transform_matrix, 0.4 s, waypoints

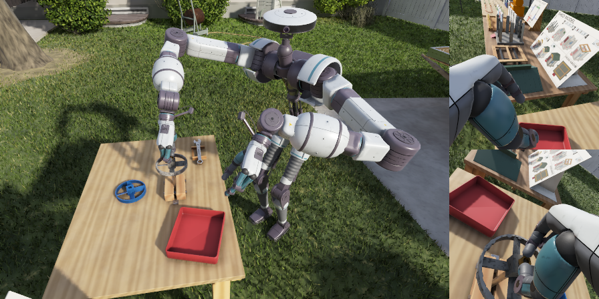R 786 4 1064, 1 -1 -100, 73 68 0, 4, tips 24 40 133, 27 73 136, 9 55 80. L 758 361 1168, 55 -34 -77, -52 -86 1, 34, tips 21 -20 153, 22 -95 154, 8 -54 93. Base. Camera 1174 859 1786, -51 -63 -59, -78 62 1
right matrix: -0.682 0.731 0.006 0.786 0.731 0.682 -0.007 0.004 -0.009 0.000 -1.000 1.064; gripper: 0.004; thumb: 0.024 0.040 0.133; index: 0.027 0.073 0.136; middle: 0.009 0.055 0.080
left matrix: 0.660 -0.515 0.547 0.758 -0.391 -0.857 -0.336 0.361 0.642 0.008 -0.767 1.168; gripper: 0.034; thumb: 0.021 -0.020 0.153; index: 0.022 -0.095 0.154; middle: 0.008 -0.054 0.093
base: 0.000 0.000 0.000

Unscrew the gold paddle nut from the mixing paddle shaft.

right matrix: -0.945 0.328 0.001 0.788 0.328 0.945 0.004 0.005 0.000 0.004 -1.000 1.064; gripper: 0.000; thumb: 0.025 0.050 0.129; index: 0.029 0.062 0.130; middle: 0.009 0.055 0.079
left matrix: 0.660 -0.515 0.547 0.758 -0.391 -0.857 -0.336 0.361 0.641 0.008 -0.767 1.168; thumb: 0.022 -0.020 0.153; middle: 0.008 -0.054 0.094
